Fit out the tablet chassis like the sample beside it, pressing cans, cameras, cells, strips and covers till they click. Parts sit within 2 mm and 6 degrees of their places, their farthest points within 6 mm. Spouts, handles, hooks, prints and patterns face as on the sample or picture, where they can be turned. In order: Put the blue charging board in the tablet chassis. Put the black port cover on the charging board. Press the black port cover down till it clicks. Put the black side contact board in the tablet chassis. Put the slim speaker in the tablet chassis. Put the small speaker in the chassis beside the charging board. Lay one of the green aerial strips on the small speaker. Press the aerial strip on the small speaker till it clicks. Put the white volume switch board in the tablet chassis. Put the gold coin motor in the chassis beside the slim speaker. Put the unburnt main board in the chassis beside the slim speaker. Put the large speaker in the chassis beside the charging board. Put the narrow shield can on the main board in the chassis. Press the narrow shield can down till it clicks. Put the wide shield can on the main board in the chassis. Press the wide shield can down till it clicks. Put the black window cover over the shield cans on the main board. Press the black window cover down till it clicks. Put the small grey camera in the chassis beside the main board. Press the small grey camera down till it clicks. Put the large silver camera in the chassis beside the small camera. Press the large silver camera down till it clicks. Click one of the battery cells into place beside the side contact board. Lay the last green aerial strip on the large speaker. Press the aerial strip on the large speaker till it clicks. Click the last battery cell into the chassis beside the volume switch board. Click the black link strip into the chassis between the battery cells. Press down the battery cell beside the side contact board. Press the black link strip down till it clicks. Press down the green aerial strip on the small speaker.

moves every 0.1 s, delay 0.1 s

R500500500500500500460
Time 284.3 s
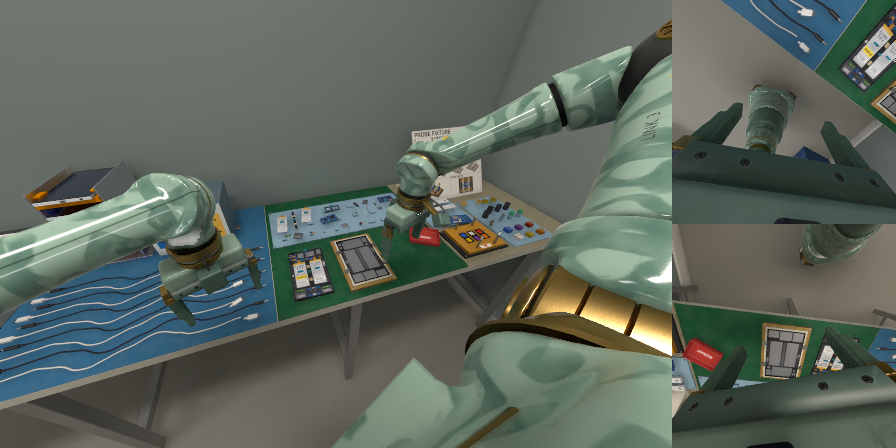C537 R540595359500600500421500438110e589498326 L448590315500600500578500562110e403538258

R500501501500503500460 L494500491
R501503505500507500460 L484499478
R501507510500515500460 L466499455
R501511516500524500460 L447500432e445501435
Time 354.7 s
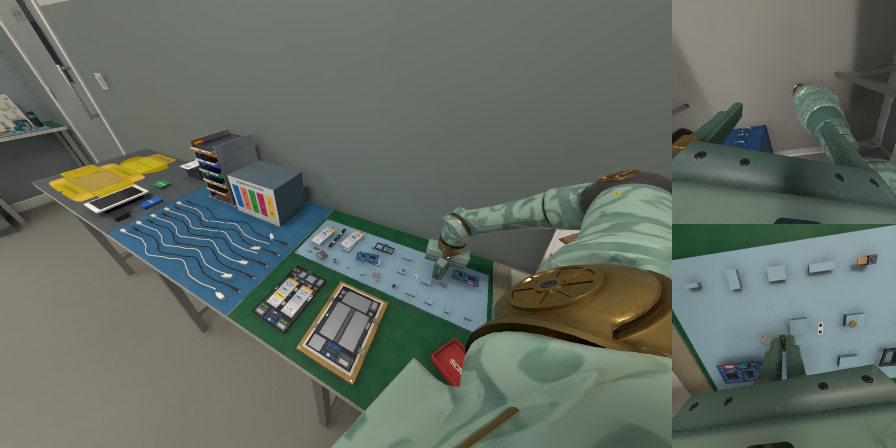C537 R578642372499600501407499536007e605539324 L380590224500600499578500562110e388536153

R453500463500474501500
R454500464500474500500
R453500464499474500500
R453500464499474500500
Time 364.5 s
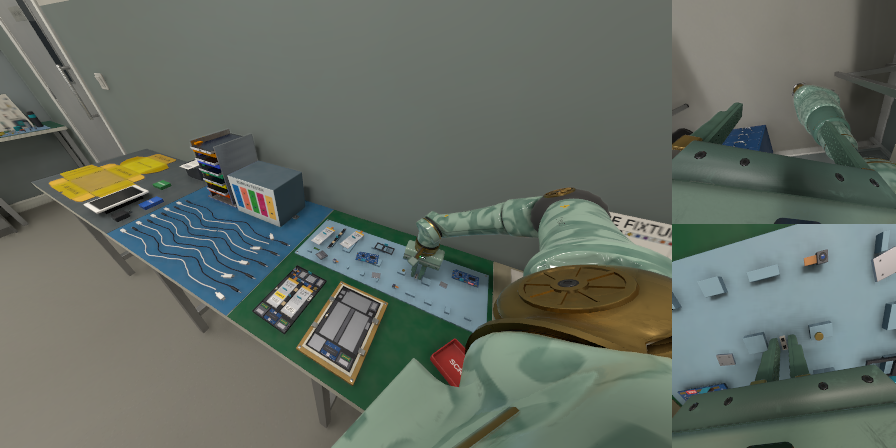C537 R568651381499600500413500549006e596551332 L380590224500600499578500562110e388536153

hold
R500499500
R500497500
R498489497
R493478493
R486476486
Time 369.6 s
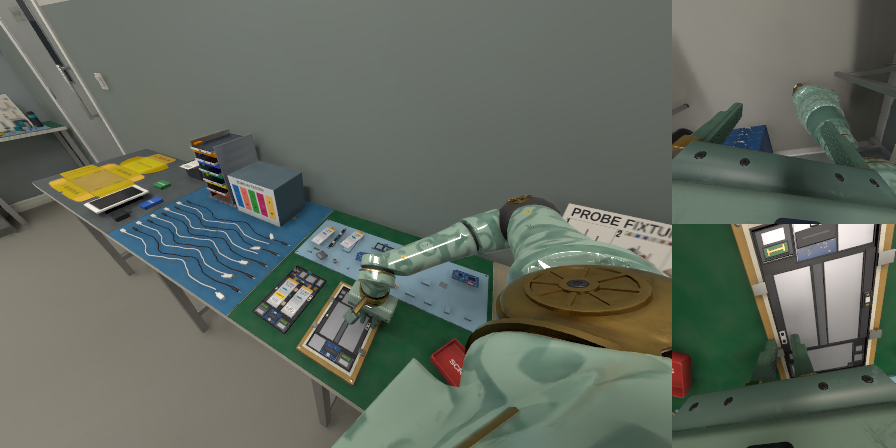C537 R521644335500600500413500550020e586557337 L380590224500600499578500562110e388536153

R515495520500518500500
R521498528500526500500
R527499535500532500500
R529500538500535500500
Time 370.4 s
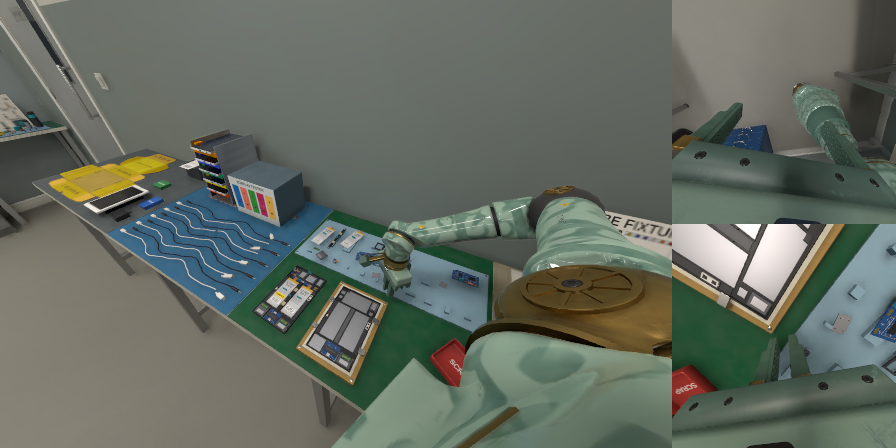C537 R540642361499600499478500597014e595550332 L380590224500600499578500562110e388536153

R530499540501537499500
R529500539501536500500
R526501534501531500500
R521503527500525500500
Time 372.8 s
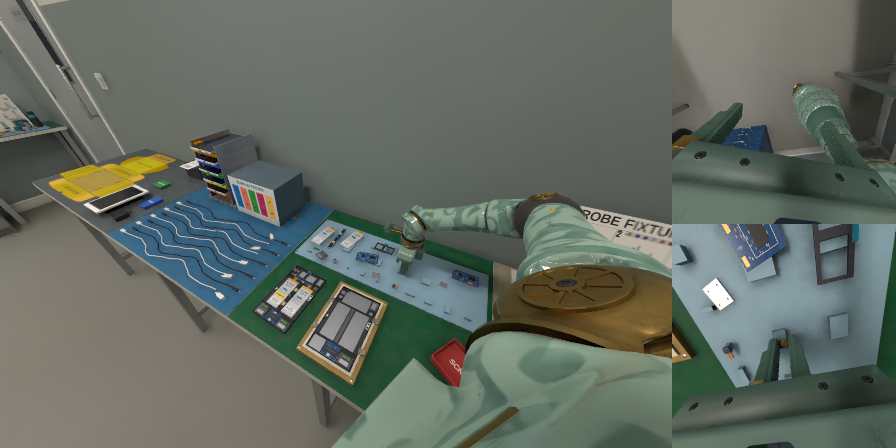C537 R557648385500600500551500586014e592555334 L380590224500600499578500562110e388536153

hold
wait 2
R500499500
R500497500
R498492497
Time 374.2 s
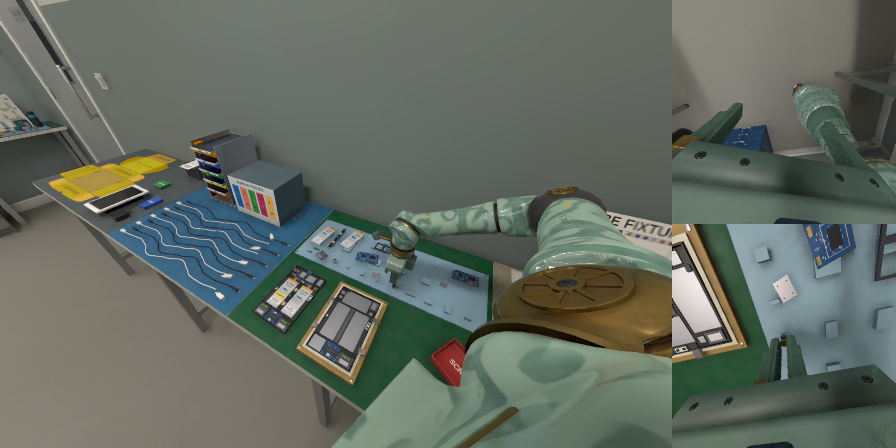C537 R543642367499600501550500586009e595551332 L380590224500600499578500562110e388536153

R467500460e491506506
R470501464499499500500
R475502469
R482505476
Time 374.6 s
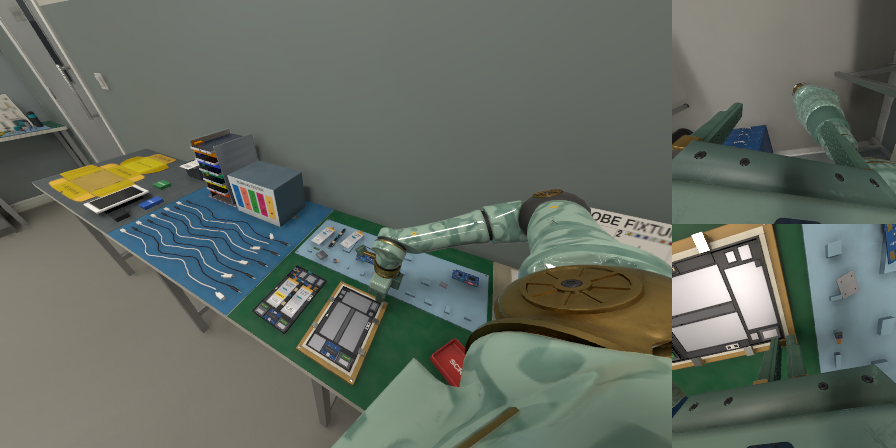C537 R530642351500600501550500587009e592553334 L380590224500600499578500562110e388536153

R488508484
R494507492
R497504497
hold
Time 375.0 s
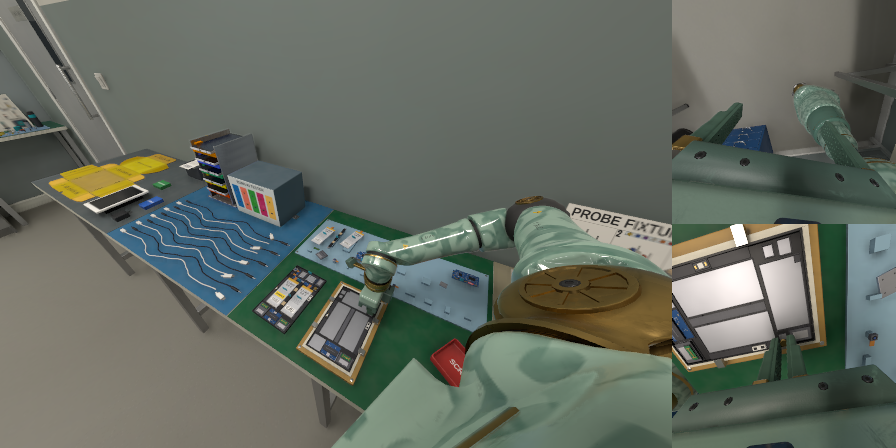C537 R525645344500600500549500587009e589557335 L380590224500600499578500562110e388536153

hold
hold
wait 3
R501503500
R501506499
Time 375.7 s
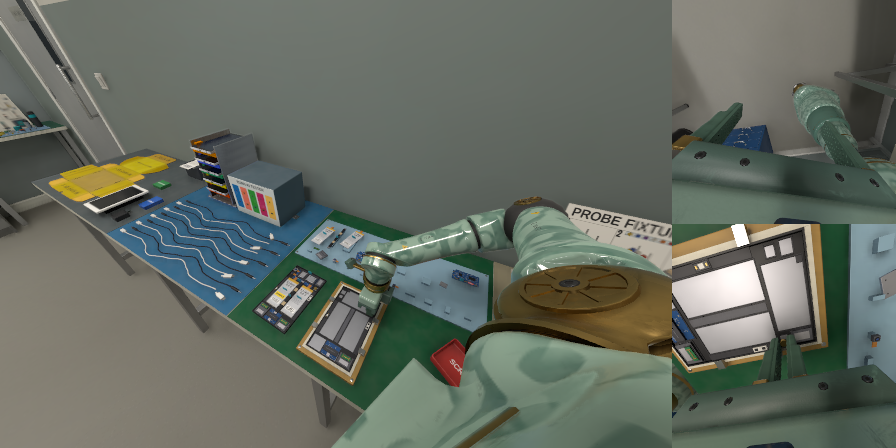C537 R524645344500600500549500587009e589557335 L380590224500600499578500562110e388536153

R500507499
R500505500
R500503500
R500501500500500500504
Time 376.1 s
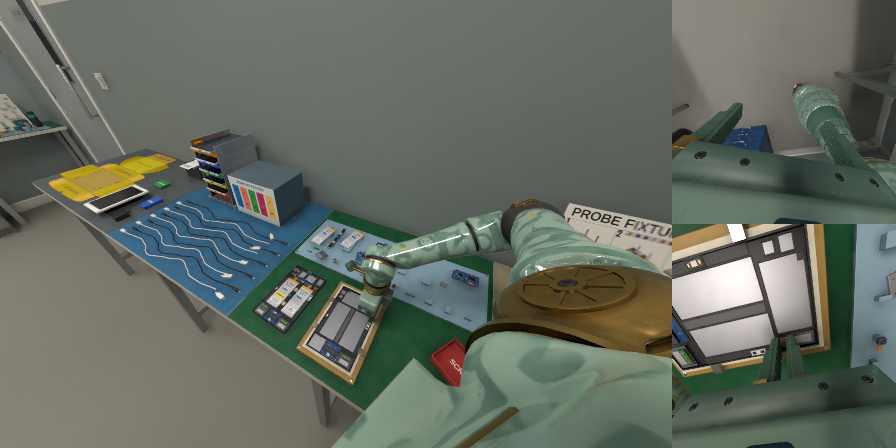C537 R525647344500600500549500587009e588559335 L380590224500600499578500562110e388536153

hold
hold
hold
hold
hold
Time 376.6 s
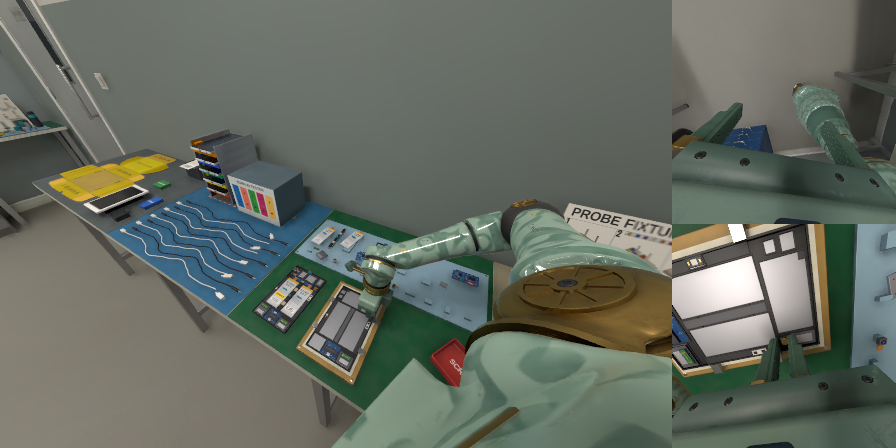C537 R524647344500600500549500587013e588559336 L380590224500600499578500562110e388536153

hold
R501497500
R501493500500500500508
R500491500
R499491500
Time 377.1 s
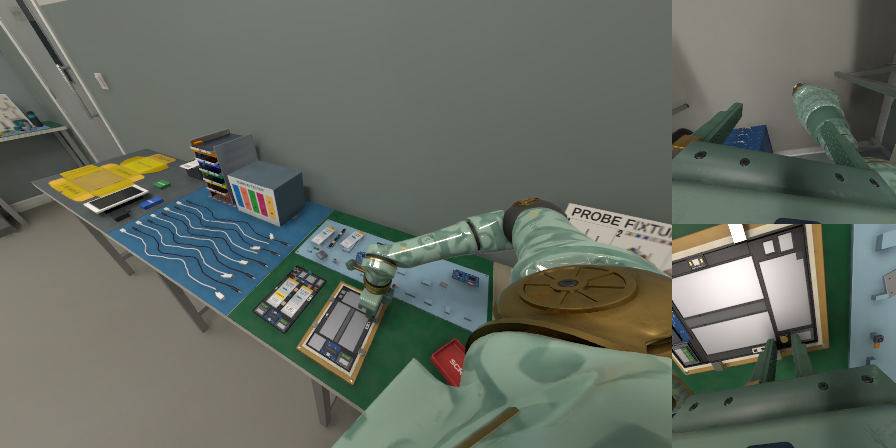C537 R525646344500600500549500587021e588558335 L380590224500600499578500562110e388536152

R500494500
hold
hold
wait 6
R502496505
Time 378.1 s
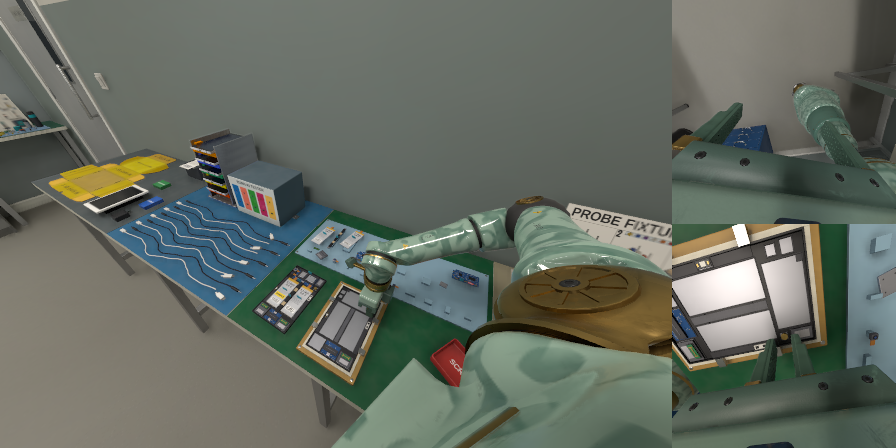C537 R525644344500600500549500587021e589557335 L380590224500600499578500562110e388536153

R504492513
R507485524
R510480532
R511478534
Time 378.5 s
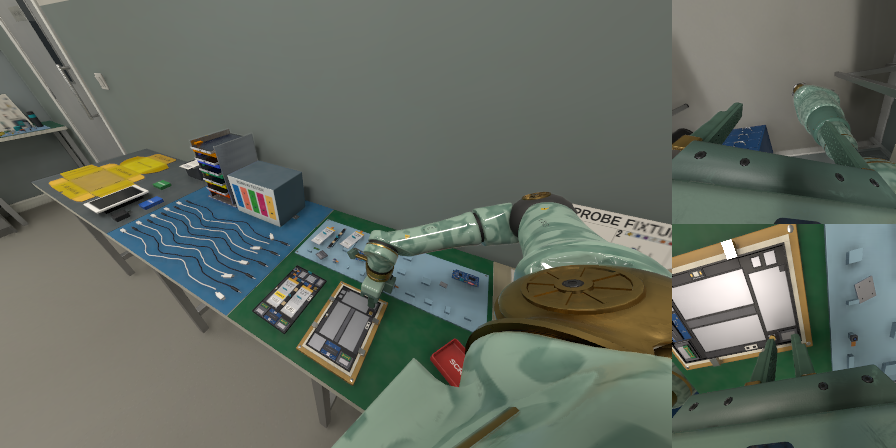C537 R526640351500600500549500587021e590555335 L380590224500600499578500562110e388536153

R510480530500501500500
R507485521
R505491513
R502496506
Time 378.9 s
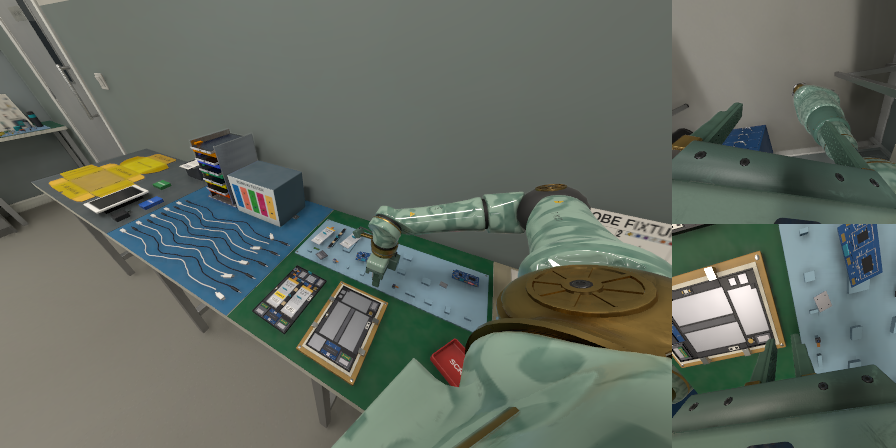C537 R530632362499600500550501587021e592551335 L380590224500600499578500562110e388536153

hold
hold
hold
R500500500 B502500501
B508501503
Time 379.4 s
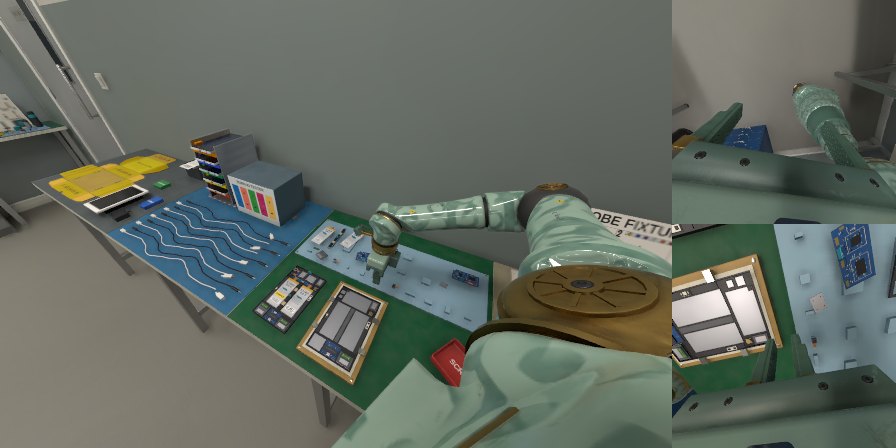C537 R530632363499600500550500587021e592550335 L380590224500600499578500562110e388536153

B515502505
B522503507
B525503508
B526503508
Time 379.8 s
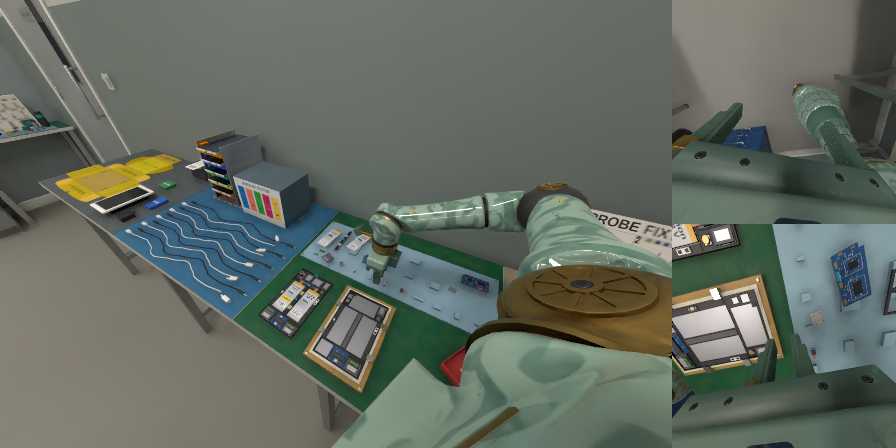C537 R530632363499600500550500587021e593550334 L380590224500600499578500562110e388536152

B523503508
B517502506
B508501503
hold
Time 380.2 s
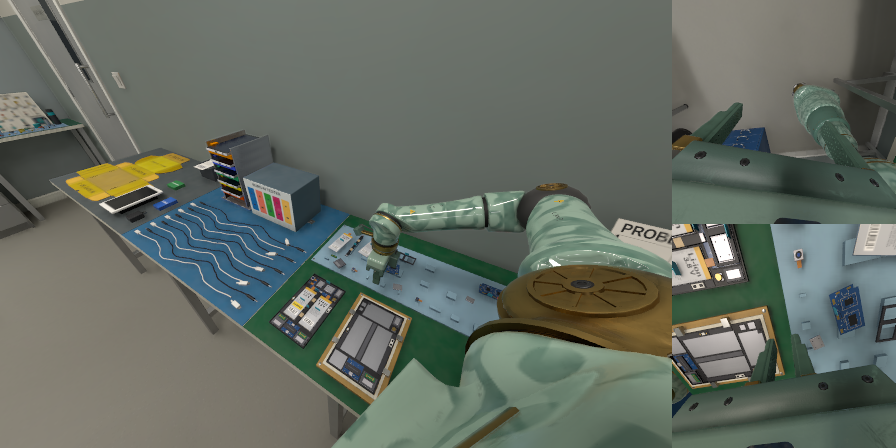C538 R531632363500600500550501587021e593550334 L380590224500600499578500562110e389536152

hold
R502501502500505500500
R502503506500510500497
R503506511500518500500
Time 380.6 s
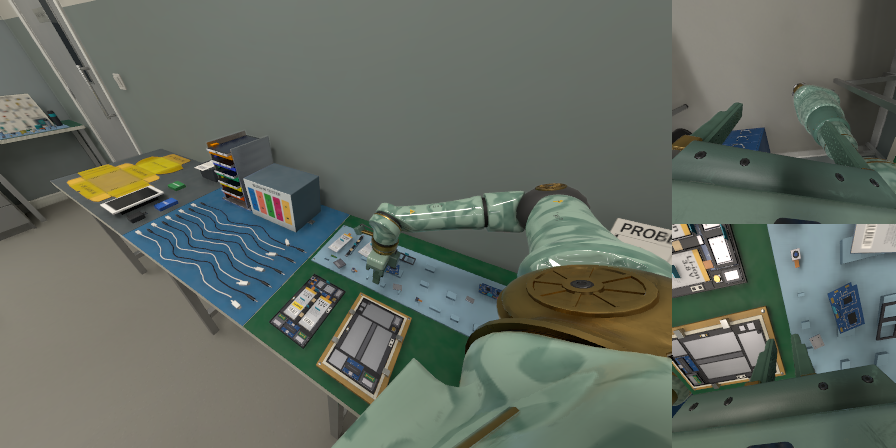C537 R530632364499600500554501584021e591551335 L380590224500600499578500562110e387536153

R506508515500526500500
R508510518500533500500
R508511519500536500500
R508511521500537500500
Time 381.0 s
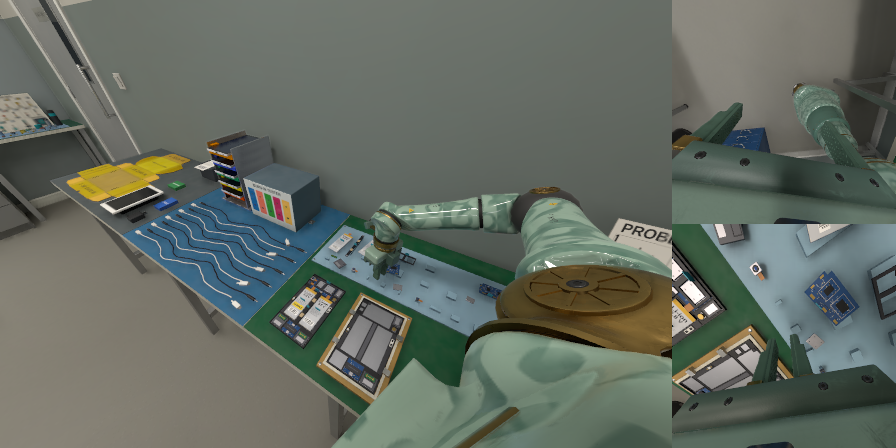C537 R533636370499600499582501557018e590552336 L380590224500600499578500562110e388536153

R508511521500537500500
R508511521501537500500
R509511520501537499500
R507508518501532500500
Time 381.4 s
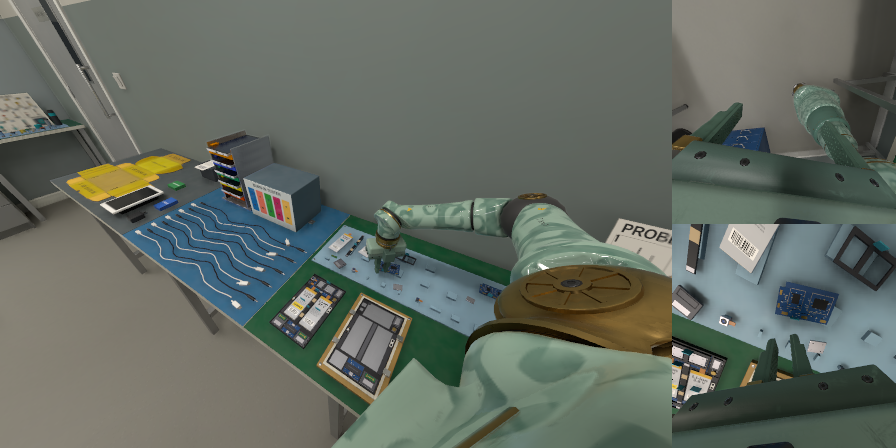C537 R536641379499600499600501507018e588556336 L380590224500600499578500562110e388536153

R506505514500526500500
R504504510500518500500
R502505506500511500500
R501503502501505500500
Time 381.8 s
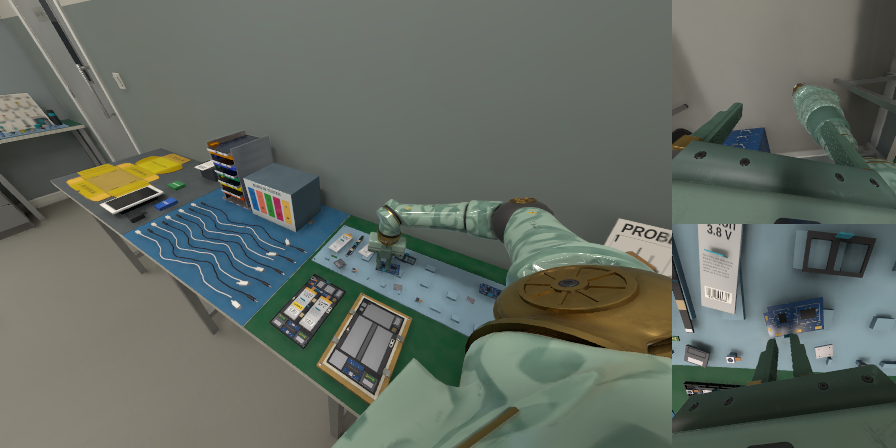C537 R538643384499600499596501473018e585559337 L380590224500600499578500562110e388536153

hold
hold
hold
R500500500
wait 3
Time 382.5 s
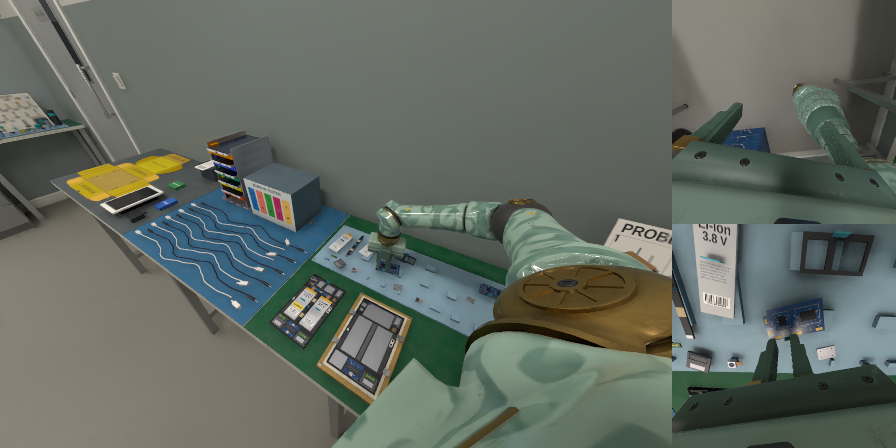C537 R538644385499600500595501470018e585559337 L380590224500600499578500562110e388536153

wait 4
R500499501
hold
hold
hold
R503501498499500500500
R506502497
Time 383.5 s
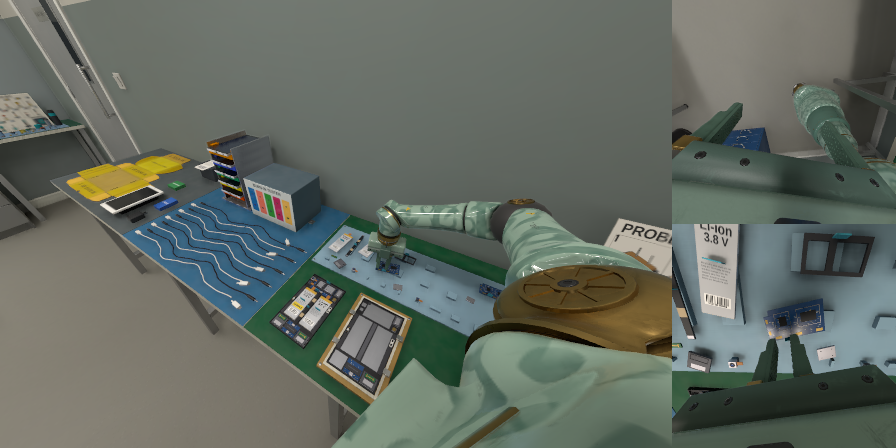C537 R538644385499600500595501470018e585559337 L380590224500600499578500562110e388536153

R505504498
R502506499
R500507499
R500506499
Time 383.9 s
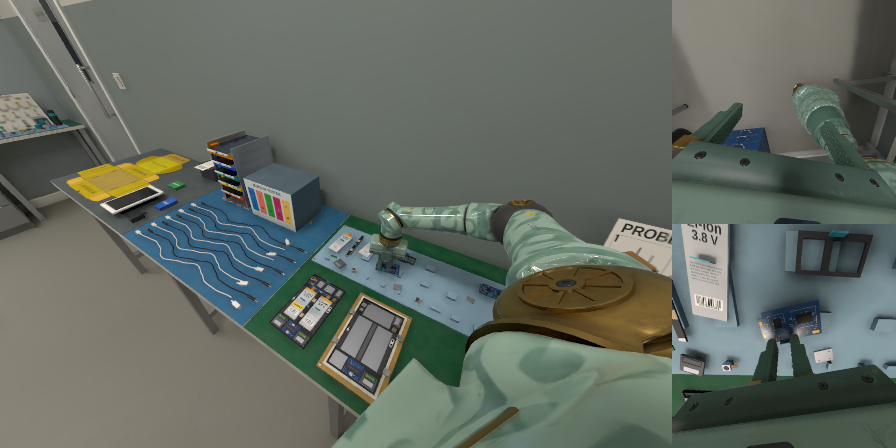C537 R540646384499600499595501470018e585560337 L380590224500600499578500562110e388536153

hold
R500501500
R500500500
hold
hold
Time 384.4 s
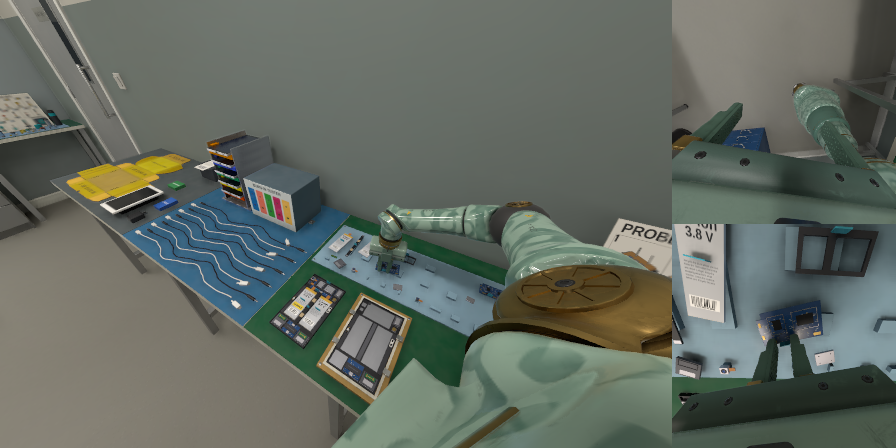C537 R540647384499600499595501470018e585561337 L380590224500600499578500562110e388536153

R500500500500500499493
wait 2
R501500500500500500497
R501499500
R501497500
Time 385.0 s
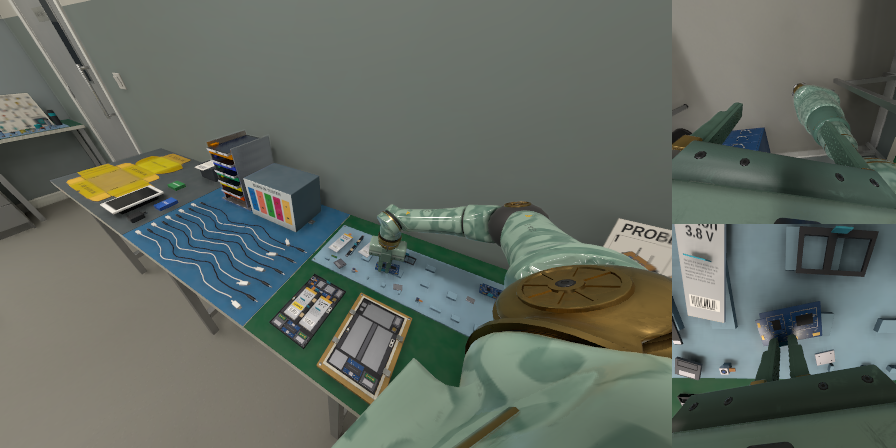C537 R540647384499600499596500470013e584561337 L380590224500600499578500562110e388536153

R499492496500501500500
R496485490500502500500
R492484480500503500500
R488490468500505500500
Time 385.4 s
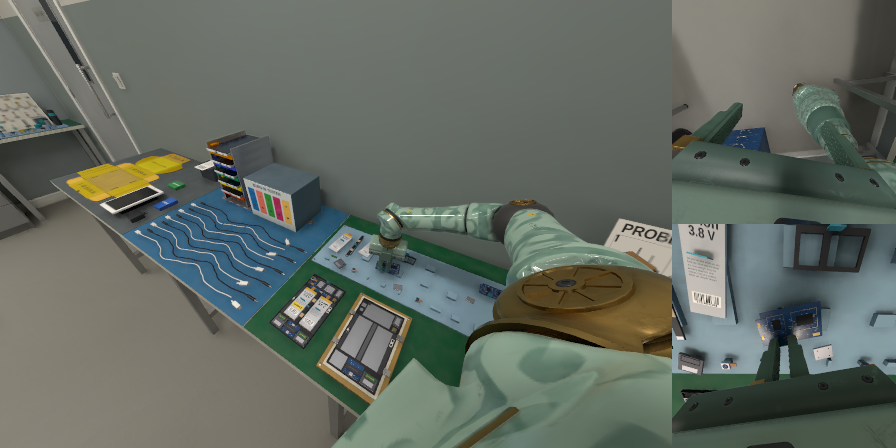C537 R539644382500600499595500469013e586559336 L380590224500600499578500562110e388536152

R484496458500507500500
R481499451500508500500
R481500448500509500500
R480500447499509500500
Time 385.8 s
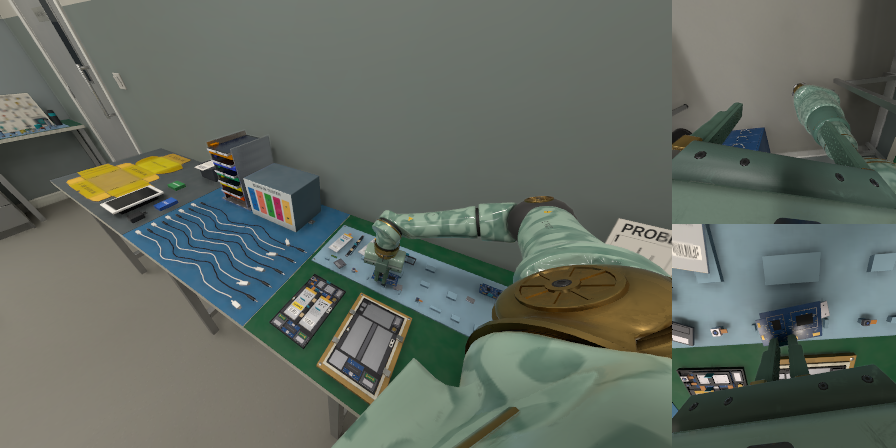C537 R533642366500600500592500461013e591556334 L380590224500600499578500562110e388536153

R482500451499508501500
R484502457500507501500
R488504469500505500500e494506502
R492507479499503500500
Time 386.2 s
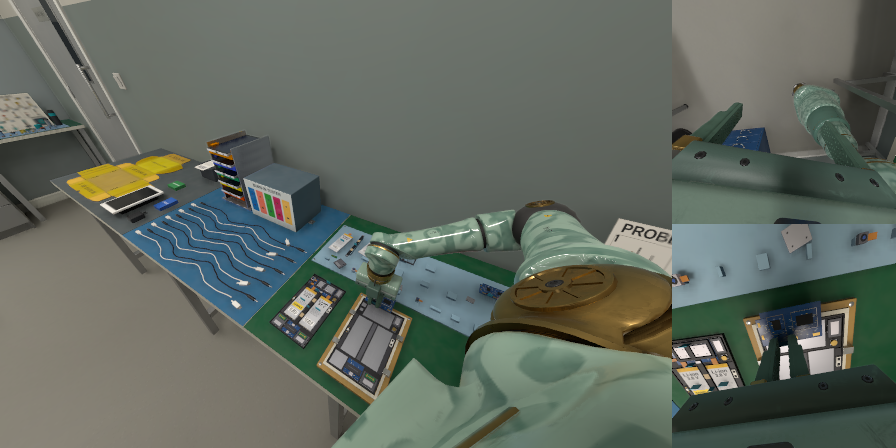C537 R526642346499600500587501450013e591558333 L380590224500600499578500562110e388536153

R496506490499502500500
R499504495
hold
hold
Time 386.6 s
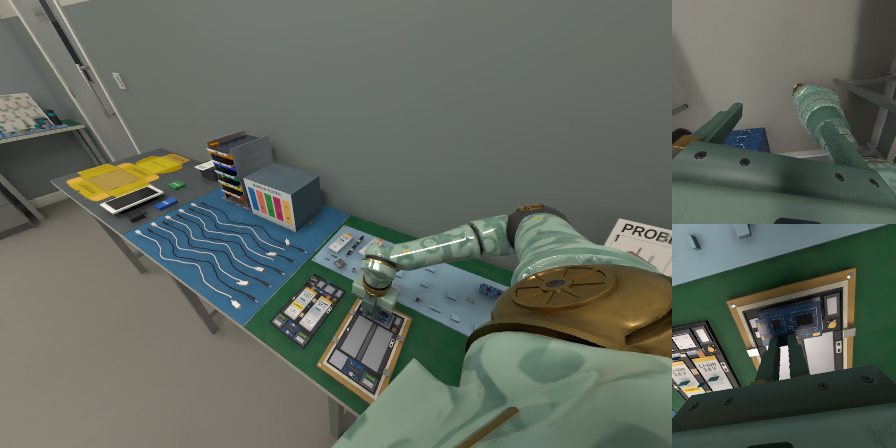C537 R524644340500600500585500447013e590560334 L380590224500600499578500562110e388536152

hold
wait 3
R502504498499498500500
R504508497497497500500
R504509497
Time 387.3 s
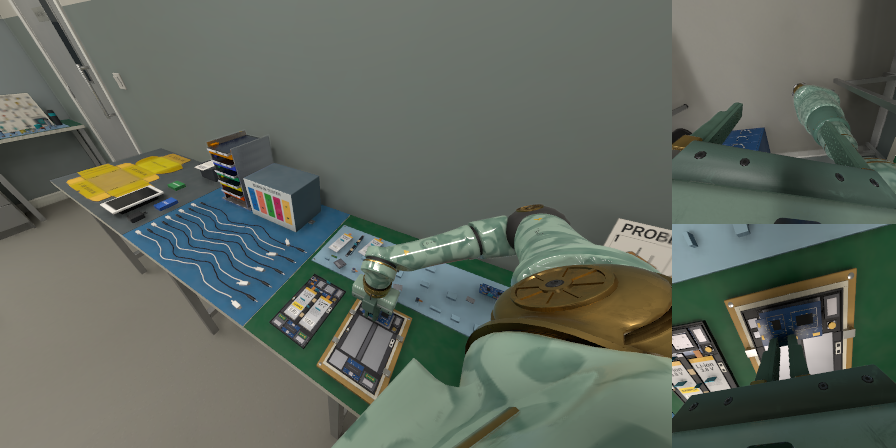C537 R524645340500600498586499449013e590560334 L380590224500600499578500562110e388536153

R502505499
R500502501
R499501503
R499502503502500500500
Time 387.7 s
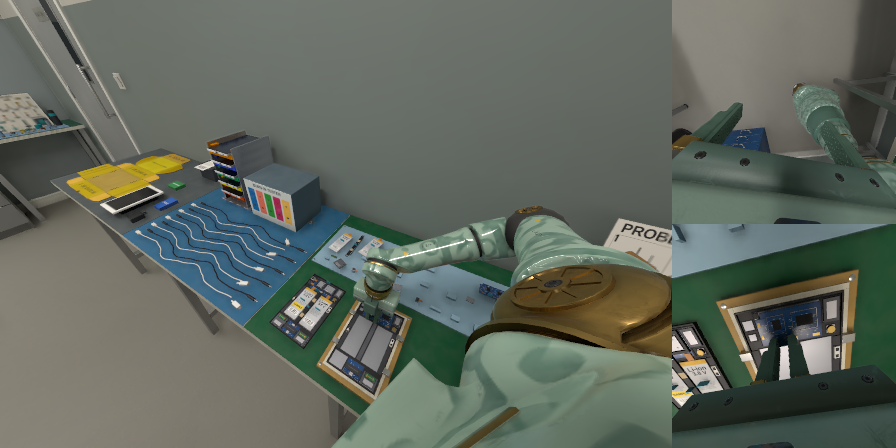C537 R525647340500600497586499450013e590561334 L380590224500600499578500562110e388536153

R500502502503500500500
R500501500
R500501499501500500504
hold
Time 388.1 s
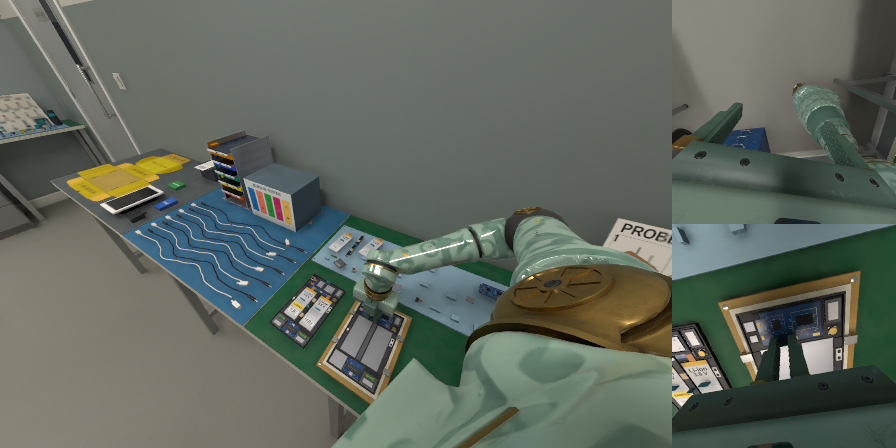C537 R525648340500600499586500450013e589561334 L380590224500600499578500562110e388536153

hold
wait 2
R500496500
R500492500500500500508
R500489500
